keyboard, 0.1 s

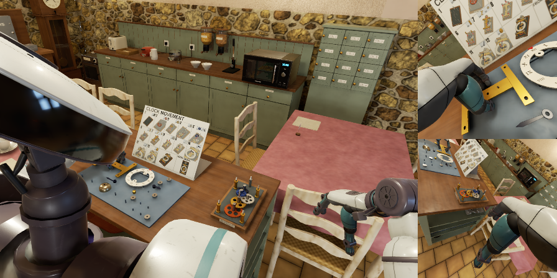R 385 586 511, 0 100 0, -21 1 98, 119, tips 21 -14 152, 30 130 154, 6 130 155. L -471 809 1104, -1 100 -1, -51 -1 -86, 45, tips 21 -26 153, 34 -91 155, 9 -91 154. Base. Camera 837, 2 50 86, 100 -3 0

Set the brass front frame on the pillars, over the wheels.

L> x9 thumb 0 -4 0 index 0 3 0 middle 0 4 0
